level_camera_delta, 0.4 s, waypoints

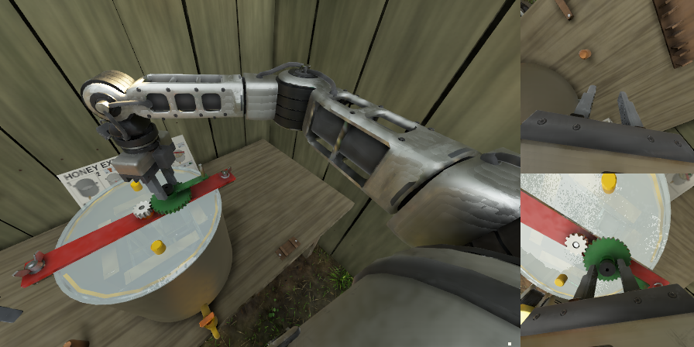R -222 308 273, 0 100 0, 12 0 99, 37. L -553 474 59, 0 100 -1, -99 0 14, 40. Base. Head -28 44. Camera 669, 0 69 72, 100 0 0

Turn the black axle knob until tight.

R500499500500506500500 L500500500500500500500 B500500500
